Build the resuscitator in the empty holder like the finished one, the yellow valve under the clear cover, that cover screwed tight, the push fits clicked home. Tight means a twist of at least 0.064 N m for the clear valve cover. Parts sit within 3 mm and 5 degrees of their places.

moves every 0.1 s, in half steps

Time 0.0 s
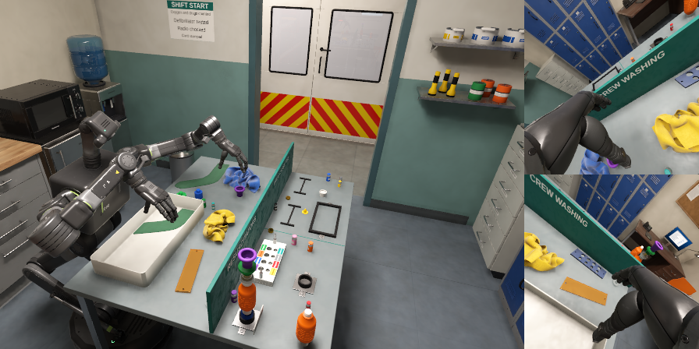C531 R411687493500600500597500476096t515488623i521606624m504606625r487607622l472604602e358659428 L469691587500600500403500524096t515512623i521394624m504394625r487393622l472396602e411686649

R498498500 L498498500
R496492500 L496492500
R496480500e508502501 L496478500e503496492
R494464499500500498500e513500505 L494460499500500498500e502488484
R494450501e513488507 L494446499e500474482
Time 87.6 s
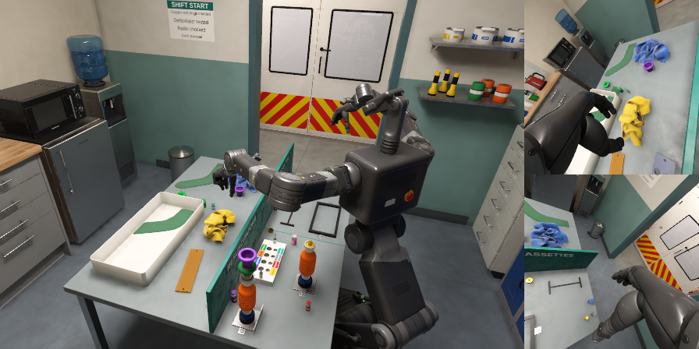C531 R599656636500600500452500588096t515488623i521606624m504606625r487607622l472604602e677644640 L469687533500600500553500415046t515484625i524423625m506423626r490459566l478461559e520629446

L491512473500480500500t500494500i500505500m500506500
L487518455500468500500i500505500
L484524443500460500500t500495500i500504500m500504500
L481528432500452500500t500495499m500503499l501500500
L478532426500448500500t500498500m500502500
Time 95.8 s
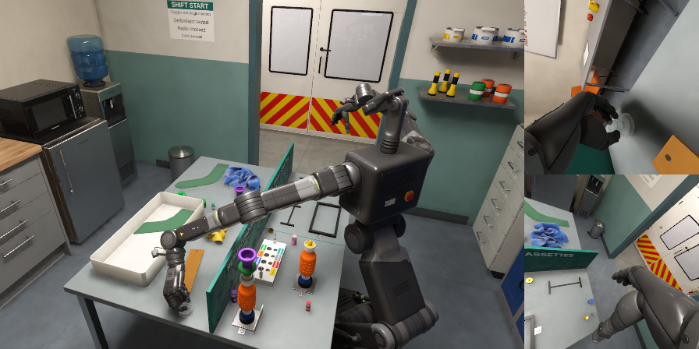C531 R599656636500600500452500588096t515488623i521606624m504606625r487607622l472604602e677644640 L438744440547587484531500595018t513470624i524436626m506439626r490459558l478459552e494664474

L502500502500500504500t503494499i499504499m500503499r500499500
L504500502503500508500t501498500i500501500m500501500
L504498502503500512500t500501500i500499500m500499500r500501500
L506498501505500514500t500501500i500498500r500501500
L506498501506500518500t501502500i500498500m500498500
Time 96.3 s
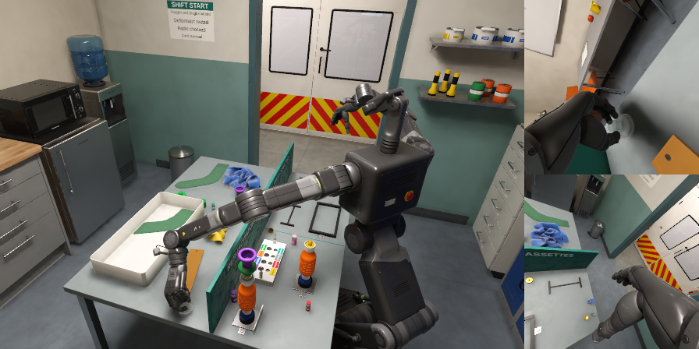C531 R599656636500600500452500588096t515488623i521606624m504606625r487607622l472604602e677644640 L438744440540591487531500595021t512471625i524434626m506437626r490459558l478459552e495660470

L506498499506500521500t501502500i500497500m500497500
L506498499509500525500t501506500i500495500m500492500r500500501l500501501
L508496499509500527500t502512499i500491499m500485499r500500503l500501504
L508494499509500529500t502515499i500487499m500482499r500501504e526458463
L508494499509500533500t501514500i500487500m500485500e528460463
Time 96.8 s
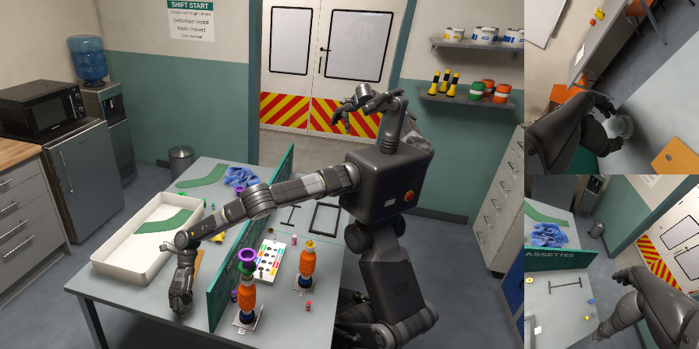C531 R599656635500600500452500588096t515488623i521606624m504606625r487607622l472604602e677644640 L439744440519598493532501595048t515485624i524422625m506421625r490460561l478460556e500649462

L508496499512498535500t501508500m500492500r500500502l500500502
L508496499511498533500r500500502
L506502501508500521500r500500502l500500502
L504510502r500500502
L502516502r500500502l501500501
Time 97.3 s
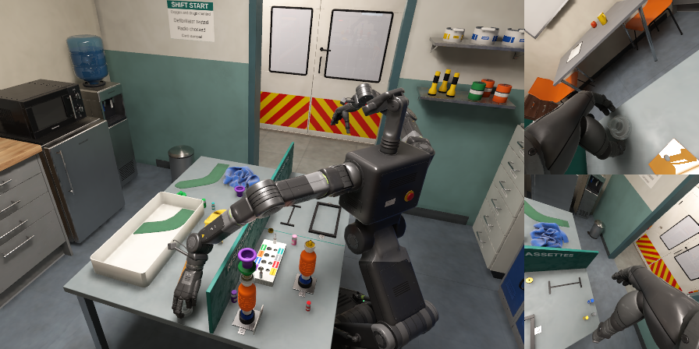C531 R599656635500600500452500588096t515488623i521606624m504606625r487607622l472604602e677644640 L439746440500600500531500595059t515490624i524416626m506416625r490460564l478460558e505643457

L500518502r500500502l501501502
L500518502l501501501
L500514502
L502508502
hold
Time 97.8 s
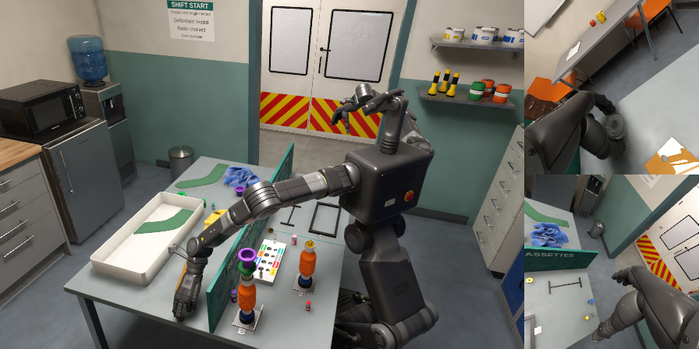C531 R599656635500600500452500588096t515488623i521606624m504606625r487607622l472604602e677644640 L439750440500600500531500595059t515490624i524416626m506416625r490460566l479461559e503646458

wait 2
Lt500494500i500504499m500505500
hold
Li500505499m500505500
Lt500496500i500505500m500505500
Lt500496500m500505500
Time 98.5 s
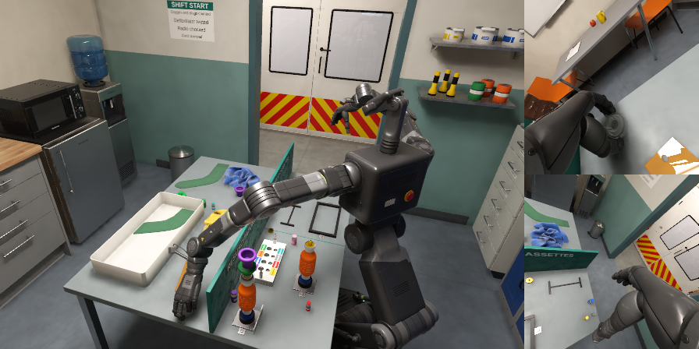C531 R599656635500600500452500588096t515488623i521606624m504606625r487607622l472604602e677644640 L439750440500600500531500595048t515484624i524422625m506421625r490460566l479461559e503646458

Li500505500m500505500
Lt500501500i500499500m500505500
Lt500497500i499501500m500501500
Lt501486498i499506499m500505498r500500498l500500498
Lt502475495i499511498m500509497r500500497
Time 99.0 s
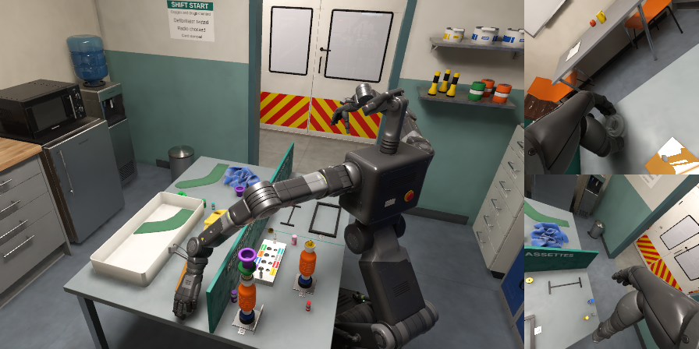C531 R599656635500600500452500588096t515488623i521606624m504606625r487607622l472604602e677644640 L439749440500600500531500595043t515482624i524424625m506425625r490460565l479461558e503646458

L500484502t502474494i499512498m499511496l501500497
L500458502t502474494i499514498m499513497r500500497
L502428502r500500497l501499498
L502404502l500500498
L502388502r500500497l500500498
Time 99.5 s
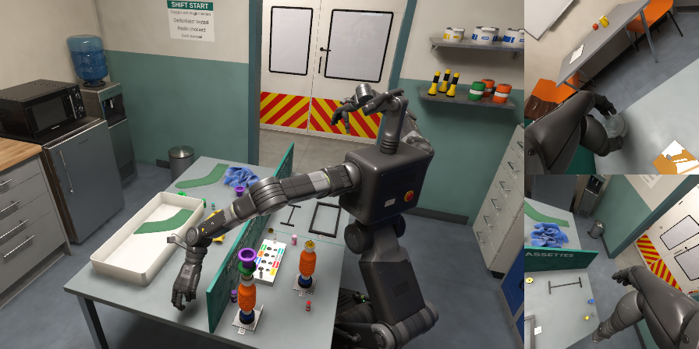C531 R599656635500600500452500588096t515488623i521606624m504606625r487607622l472604602e677644640 L439735440500600500531500595041t515482624i524425625m506426625r490460561l479460555e508639454

L500380502
L500376502r500499497l500499498
L502376502
L502374502
L502374502r499499499l500499498
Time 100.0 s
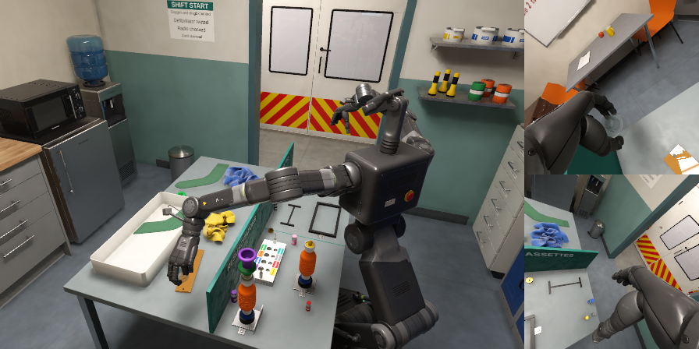C531 R599656635500600500452500588096t515488623i521606624m504606625r487607622l472604602e677644640 L439705440500600500531500595041t515482624i524425625m506427625r490459558l479459553e518626449

L500376502
L500376502
L500376502t501474493r500499499
L500376502
L502388502
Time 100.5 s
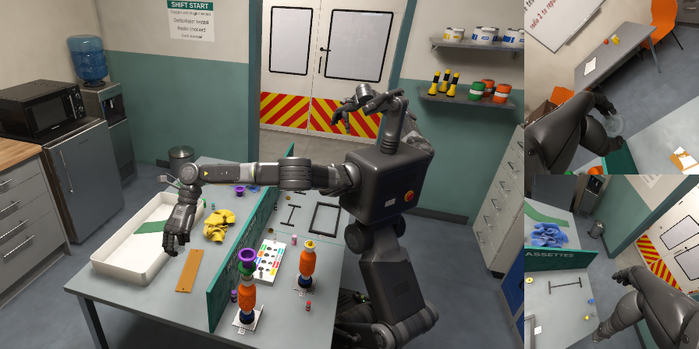C531 R599656635500600500452500588096t515488623i521606624m504606625r487607622l472604602e677644640 L439675440500600500531500595041t515481624i524424625m506426625r490458556l478459551e524617449

L502412504
L500442504
L500472502
hold
hold
hold
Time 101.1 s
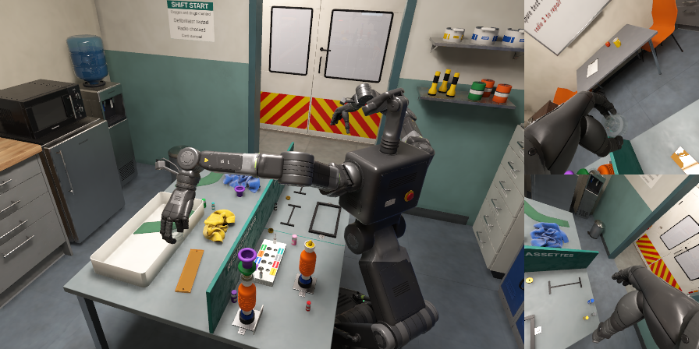C531 R599656635500600500452500588096t515488623i521606624m504606625r487607622l472604602e677644640 L439665440500600500531500595041t515481624i524424625m506426625r490458556l478459551e526614451

B500497502
B501490507
B502479514
B502468521
B503457527
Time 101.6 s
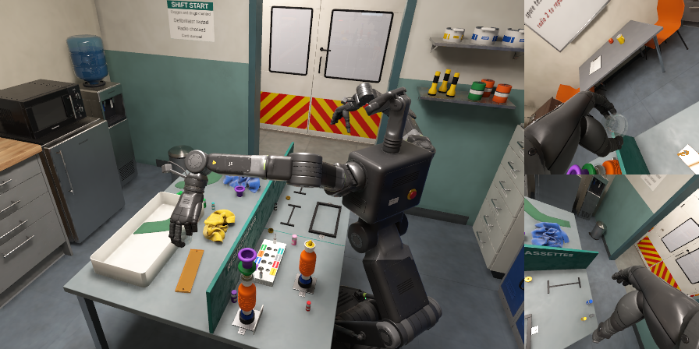C531 R601655638500600500449500586096t515488623i521606624m504606625r487607622l472604602e680644646 L448666437500600500528500596041t515481624i524424625m506426625r490458556l478459551e536613451

B504448533
B506442537
Lt503475494i498514497m500512496r500499499 B506437541
B507434543
B507433544
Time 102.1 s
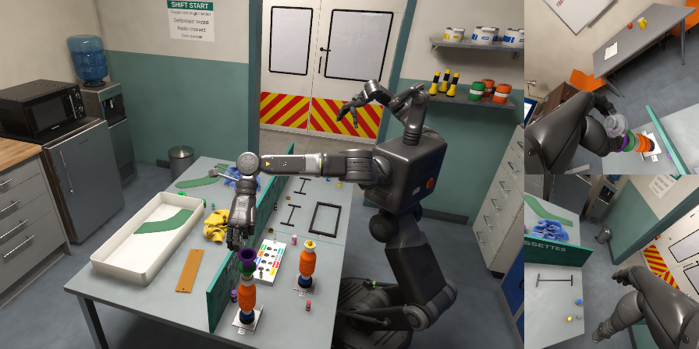C531 R612656654500600500438500578096t515488623i521606624m504606625r487607622l472604602e688644672 L489665433500600500514500599041t515481624i524425625m506426625r490457556l478459551e573614459

B507434543
B506436542
B505441539
B505447535
B504455529
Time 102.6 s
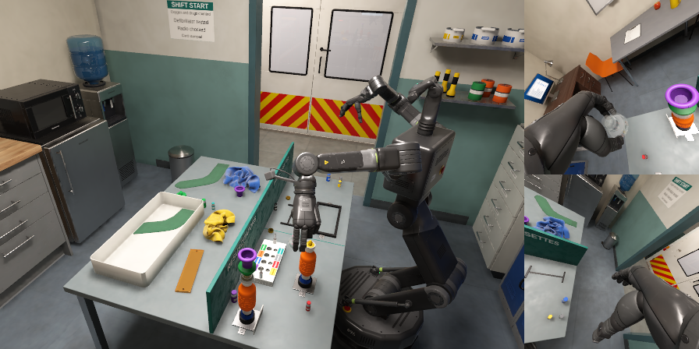C531 R621656671500600500427500568096t515488623i521606624m504606625r487607622l472604602e692643700 L533664434500600500499500600041t515481624i523425625m506426625r490457556l478459551e610614472

B503464523
B502475516
B501486509
hold
hold
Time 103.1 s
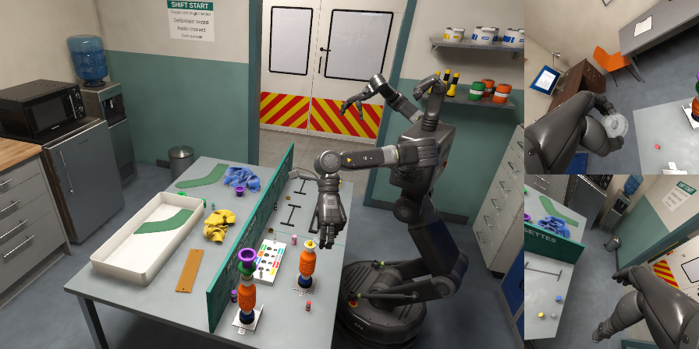C531 R623656678500600500423500564096t515488623i521606624m504606625r487607622l472604602e693643710 L547664437500600500494500600041t515481624i523425625m506426625r490457556l478459551e623614478

hold
hold
hold
hold
hold
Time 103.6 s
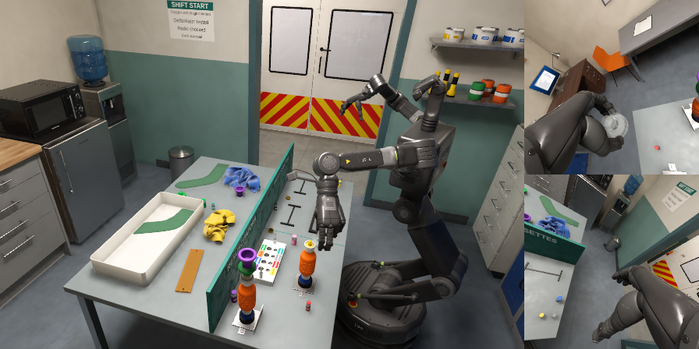C531 R623656677500600500423500564096t515488623i521606624m504606625r487607622l472604602e694644710 L547665436500600500494500600041t515481624i523425625m506426625r490457556l478459551e623614478

hold
hold
L500508520500494500500
L502518540500488500500
L500532564500482500500
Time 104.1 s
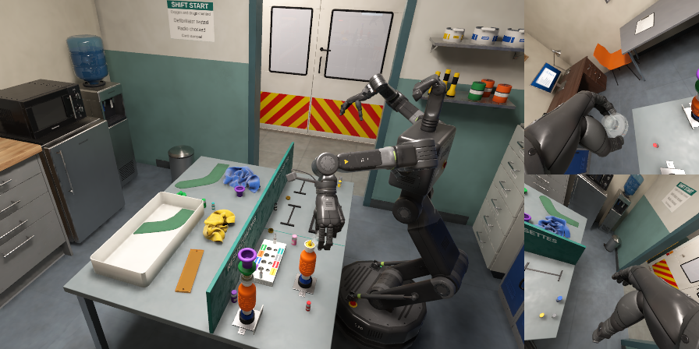C531 R623655677500600500423500564096t515488623i521606624m504606625r487607622l472604602e693644710 L547667439500600500490500599041t515481624i523425625m506426625r490457556l478459551e623613478

L500542578500476500500t501474493
R500500504 L497554593500472500500
L498560599500470500500
L498562601502468500500
L500562597502468500500
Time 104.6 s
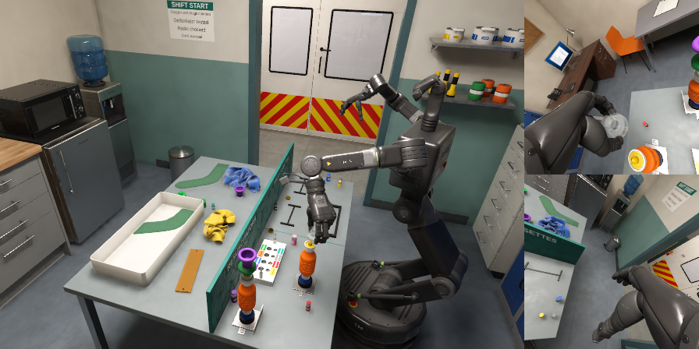C531 R623656677500600500423500564096t515488623i521606624m504606625r487607622l472604602e693644710 L546680460500600500467500595041t515481624i523425625m506426625r490457556l478459551e615615480

L500564578502476500500
L501564554500484500500
L501554528
L501542512
L502520502
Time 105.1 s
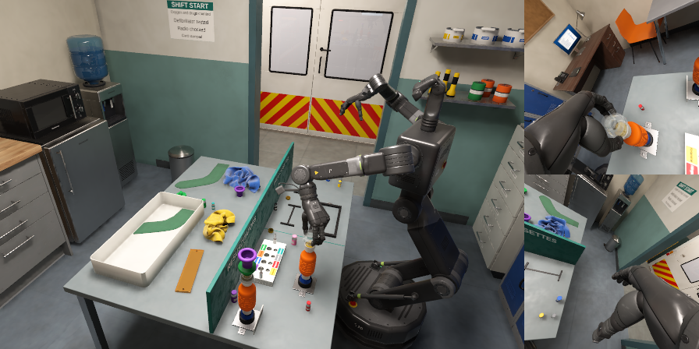C531 R623656677500600500423500564096t515488623i521606624m504606625r487607622l472604602e693644710 L546695472500600500455500590041t514481624i523425625m506426625r490457556l478459551e608620480

L502506502
hold
hold
L500500502
L502504502
L504506504
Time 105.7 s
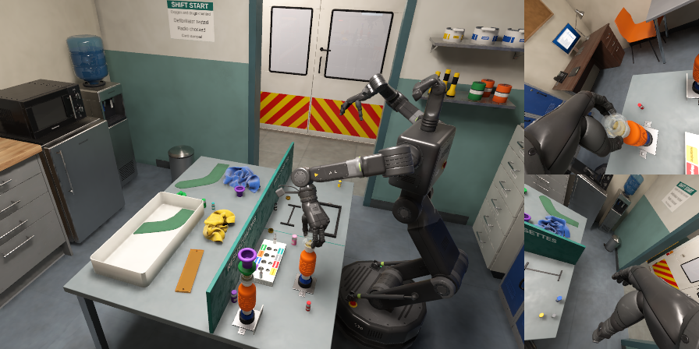C531 R623656677500600500423500564096t515488623i521606624m504606625r487607622l472604602e693644710 L547697472500600500456500590041t514481624i523425625m506426625r490457556l478459551e607621480

L502508504
L502508502
L500510502
L500508502
L500510502
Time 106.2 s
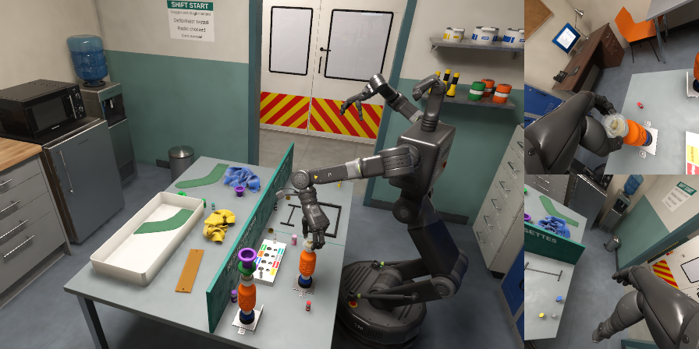C531 R623656677500600500423500564096t515488623i521606624m504606625r487607622l472604602e693644710 L547699472500600500456500590041t514481624i523425625m506426625r490457556l478459551e607622480

L502510502
L500498502
L500496502
hold
hold
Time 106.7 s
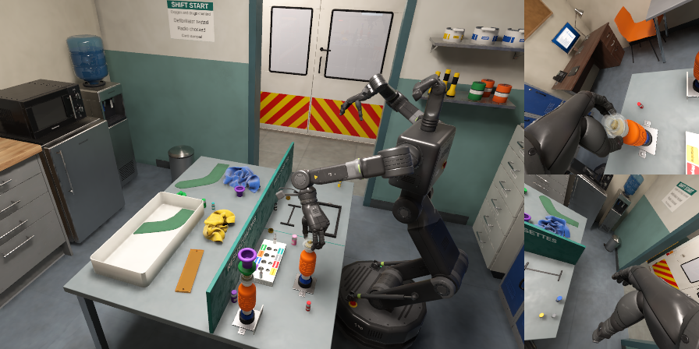C531 R623656677500600500423500564096t515488623i521606624m504606625r487607622l472604602e693644710 L547699472500600500456500590041t514481624i523425625m506426625r490457556l478459551e607622480

Lt503475494
hold
hold
L500494502
L500490502
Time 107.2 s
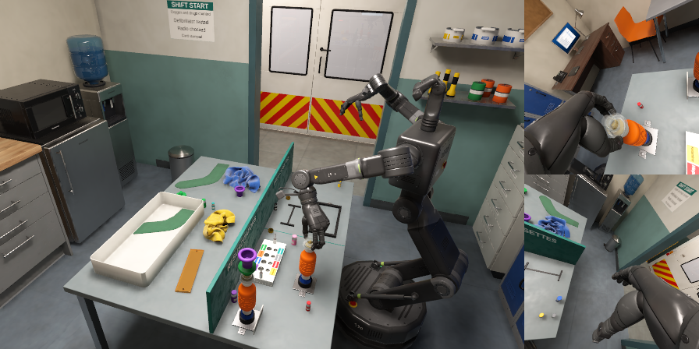C531 R623656677500600500423500564096t515488623i521606624m504606625r487607622l472604602e693644710 L547699472500600500456500590041t515481624i523425625m506426625r490457556l478459551e607622480

L500490502
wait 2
L502496502
hold
L502498502500498500500
hold
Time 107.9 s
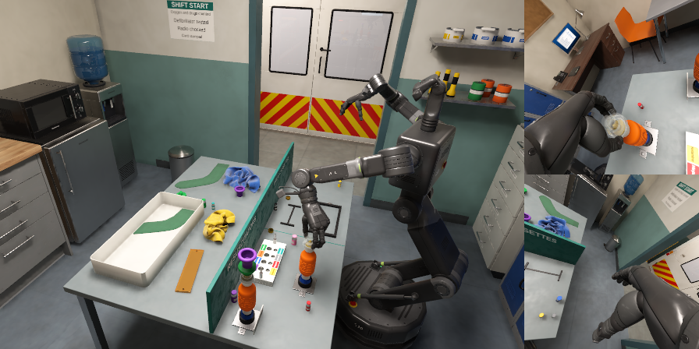C531 R623656677500600500423500564096t515488623i521606624m504606625r487607622l472604602e693644710 L547698472500600500455500589041t515481624i523425625m506426625r490457556l478459551e607621480

hold
hold
L502500502
L502504502
L500508502
L500508502
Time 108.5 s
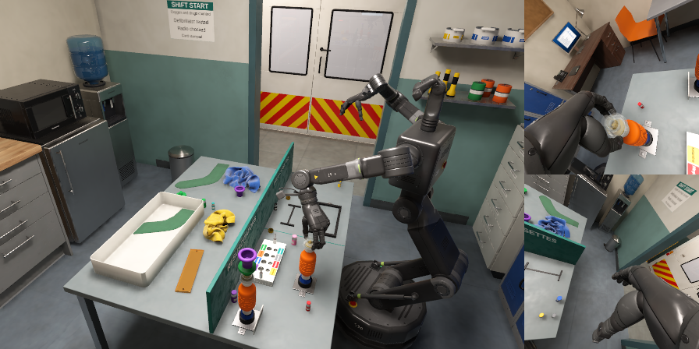C531 R623656677500600500423500564096t515488623i521606624m504606625r487607622l472604602e693644710 L547699472500600500455500589041t515481624i523425625m506426625r490457556l478459551e607622480

L500508502
L500510502
L500498502
hold
hold
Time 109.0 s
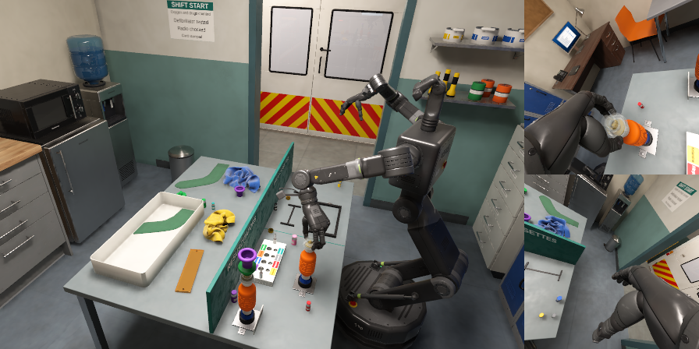C531 R623656677500600500423500564096t515488623i521606624m504606625r487607622l472604602e693644710 L547699472500600500455499589041t515481624i523425625m506426625r490457556l478459551e607622480

hold
hold
hold
L500494502
L500490502
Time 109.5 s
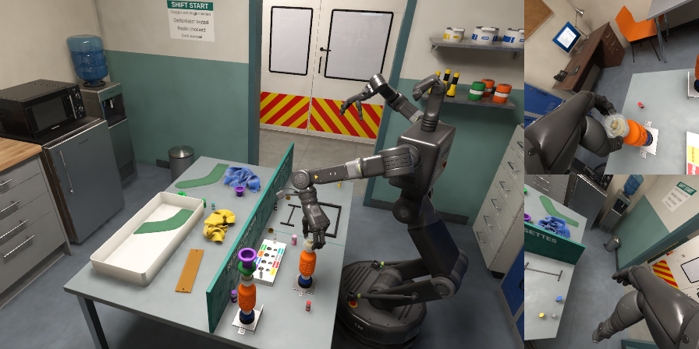C531 R623656677500600500423500564096t515488623i521606624m504606625r487607622l472604602e693644710 L547698472500600500455500589041t515481624i523425625m506426625r490457556l478459551e607622480

L500490502
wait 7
L502498502
hold
hold
hold
L500496502
L498496502
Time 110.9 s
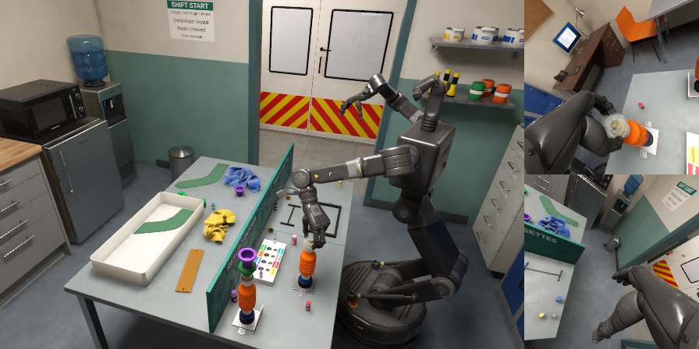C531 R623656677500600500423500564096t515488623i521606624m504606625r487607622l472604602e693644710 L547698472500600500455500589041t515481624i523425625m506426625r490457556l478459551e607621480

L498498502
L498504502
L500506502
L502508502
L502508502
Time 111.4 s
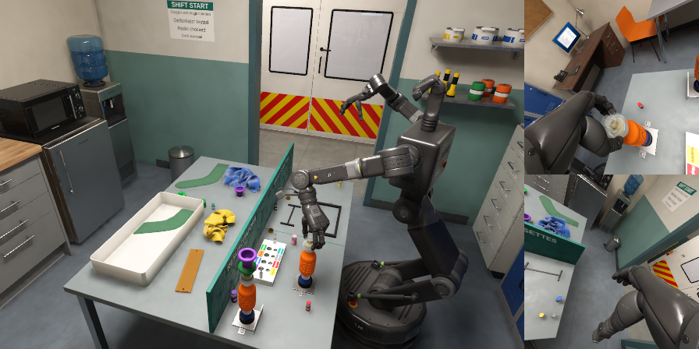C531 R623656677500600500423500564096t515488623i521606624m504606625r487607622l472604602e693644710 L547699472500600500455500589041t515481624i523425625m506426625r490457556l478459551e607622480

L500508502
L500510502
L500498502
hold
hold
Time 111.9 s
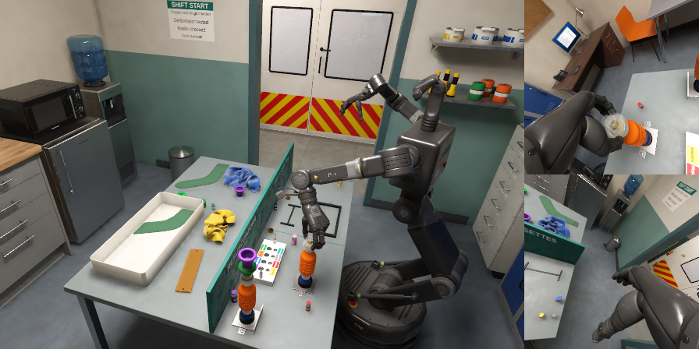C531 R623656677500600500423500564096t515488623i521606624m504606625r487607622l472604602e693644710 L547699472500600500455500589041t515482624i523425625m506427625r490457556l478459551e607622480

hold
hold
hold
L500494502
L500488502
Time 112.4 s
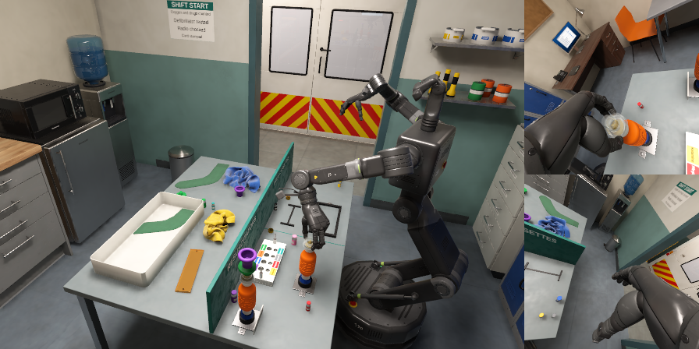C531 R623656677500600500423500564096t515488623i521606624m504606625r487607622l472604602e693644710 L547699472500600500455500589041t515482624i523425625m506426625r490457556l478459551e607622480

hold
hold
L502496502
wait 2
L502498502
L504498502
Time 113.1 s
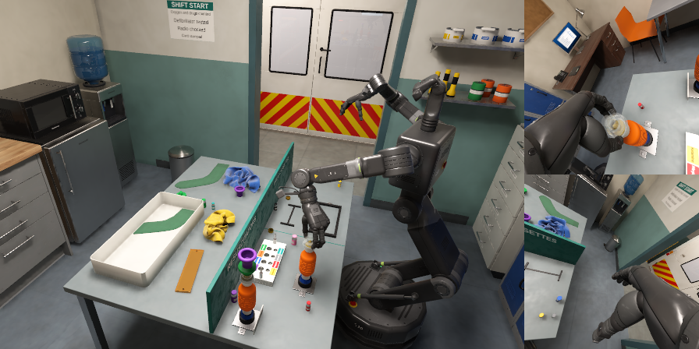C531 R623656677500600500423500564096t515488623i521606624m504606625r487607622l472604602e693644710 L547698472500600500455500589041t515482624i523425625m506426625r490457556l478459551e607621480

L506500501
L504502502
L502506502
L500508502
L500508502
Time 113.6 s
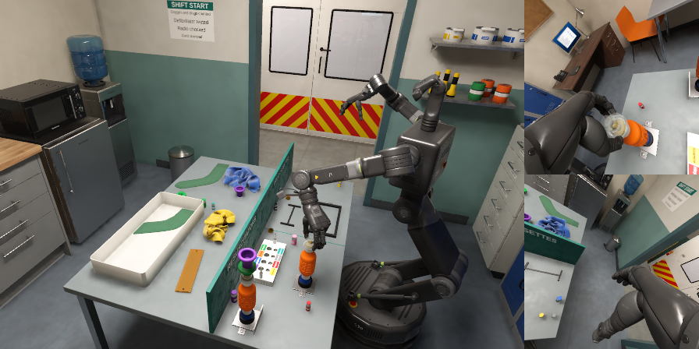C531 R623656677500600500423500564096t515488623i521606624m504606625r487607622l472604602e693644710 L547699472500600500455500589041t515482624i523425625m506426625r490457556l478459551e607621480

L500510504
L500498502
hold
hold
hold
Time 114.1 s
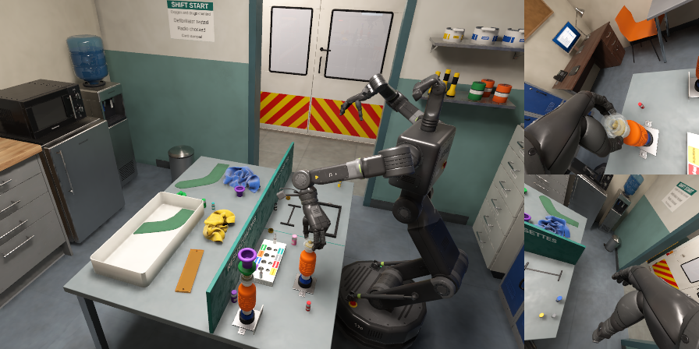C531 R623656677500600500423500564096t515488623i521606624m504606625r487607622l472604602e693643710 L547699472500600500455500589041t515482624i523425625m506426625r490457556l478459551e607621480

hold
hold
L500494502
L500490502
L500490502
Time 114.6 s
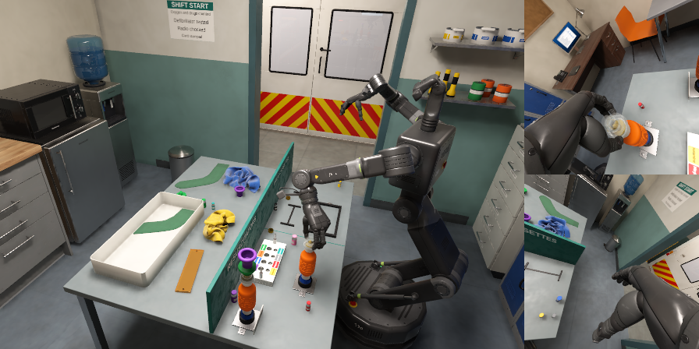C531 R623656677500600500423500564096t515488623i521606624m504606625r487607622l472604602e693644710 L547698472500600500455500589041t515482624i523425625m506426625r490457556l478459551e608621480

hold
hold
hold
L500498504
L499498506
L497500506
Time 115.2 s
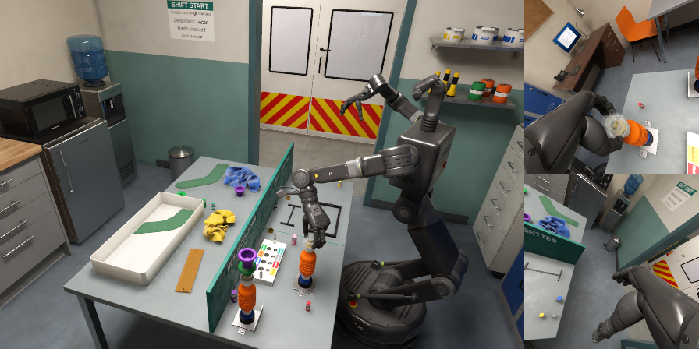C531 R623656677500600500423500564096t515488623i521606624m504606625r487607622l472604602e693644710 L547698473500600500455500589041t515482624i523425625m506426625r490457556l478459551e607621480

L498502504
L500506504
L502508502
L502508502
L500508502
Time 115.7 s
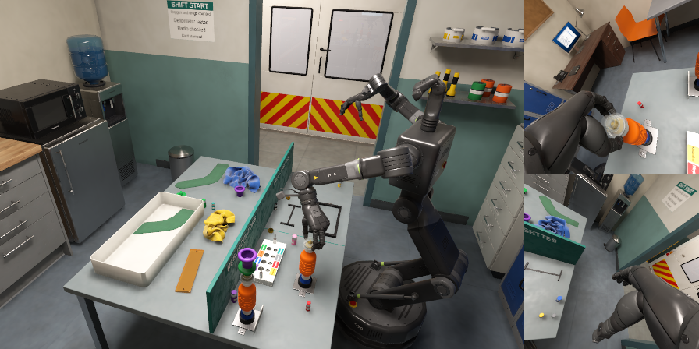C531 R623656677500600500423500564096t515488623i521606624m504606625r487607622l472604602e693644710 L547700473500600500455500589041t515482624i523425625m506426625r490457556l478459551e607622480

hold
hold
L500502502500502498500
hold
hold
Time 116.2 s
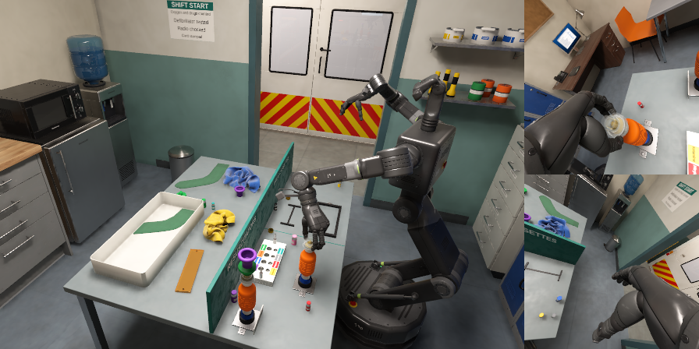C531 R623656677500600500423500564096t515488623i521606624m504606625r487607622l472604602e693644710 L547700473501600500455500590041t515482624i523425625m506426625r490457556l478459551e606622480

L500504502500506500500
L500504504500520500500
L500506504500558500500
L500508502500596500500
L502508502502618500500
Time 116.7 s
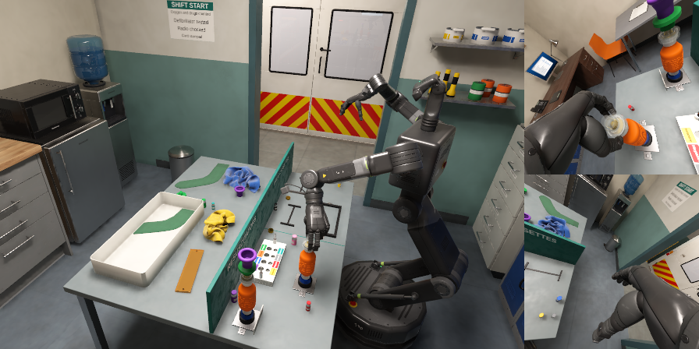C531 R623656677500600500423500564096t515488623i521606624m504606625r487607622l472604602e693643710 L547700472500600499498501600041t515482624i523425625m506427625r490457556l478459551e612618479

L502508504502624500500
L502508504500626500500
L500508504500624498500
L500508504500602498500
L500508504500582500500
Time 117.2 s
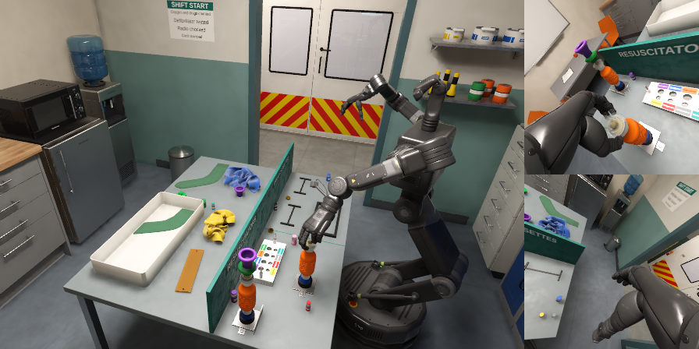C531 R623655677500600500423500564096t515488623i521606624m504606625r487607622l472604602e693644710 L547700472500600500581500559041t515482624i523425625m506427625r490457556l478459551e633612477

L500508504502568500500e521488506
L500508504502564500500
L500508502500560500500e522524484
L500508500500558500500e542574456
L500508500500558498500e545600447
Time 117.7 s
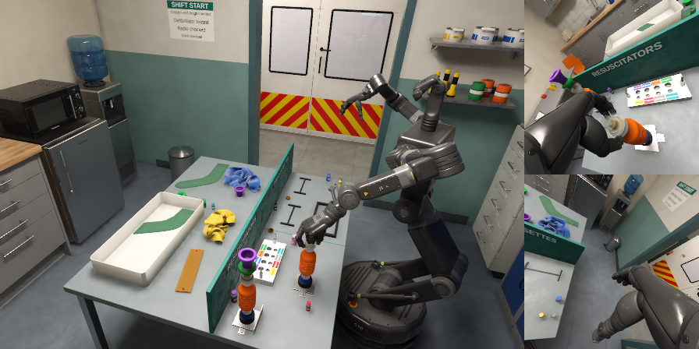C531 R623656677500600500423500564096t515488623i521606624m504606625r487607622l472604602e693644710 L547700472500600500599500511041t515482624i523425625m506427625r490457556l478459551e640616474

L502508502500558498500e536602454
L502508504500564498500e522606462
L501508506500574498500
L501508506500584498500i498514497m501511497
L500508504500598498500
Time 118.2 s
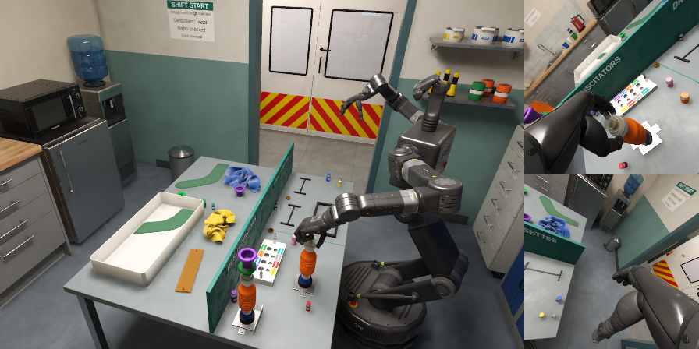C531 R623656677500600500423500564096t515488623i521606624m504606625r487607622l472604602e693644710 L547700473500600500588500453041t515482624i523425625m506427625r490457556l478459551e644642465

L500508502500612498500
L500508502500622498500
L500508504500624498500
L500508504500592498500
L502506502500548498500
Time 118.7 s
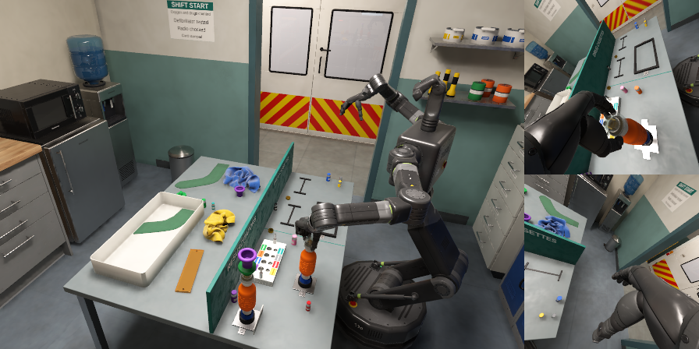C531 R623656677500600500423500564096t515488623i521606624m504606625r487607622l472604602e693644710 L547701473500600500520500402041t515482624i523425625m507427625r490457556l478459551e622653466

L504506500
hold
hold
Lt503476495i499513498m500510498
L500504502t501488498i499506499m500505499
L500500502t500501500i499500500m500501500
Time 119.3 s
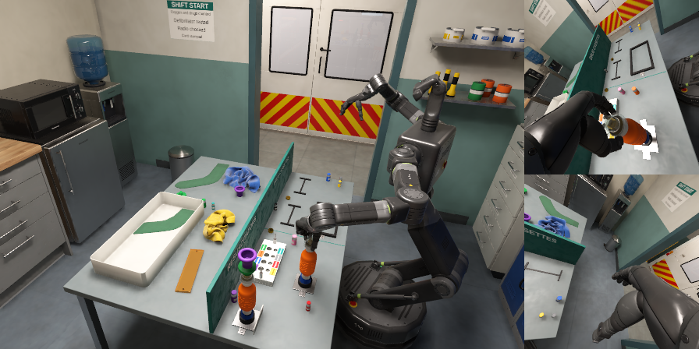C531 R623656677500600500423500564096t515488623i521606624m504606625r487607622l472604602e693644710 L547700473500600500518500402041t515482624i523425625m507426625r490457556l478459551e621653467

L500498500i500499500m500499500
L500496500500494500500t500501500i500498500m500498500
L500496502498454500500t500501500i500498500m500497500
L502496504498408500500t500503500i500497500m500497500
L504494504500378500500t500505500i500495500m500495500r500501502l501502502
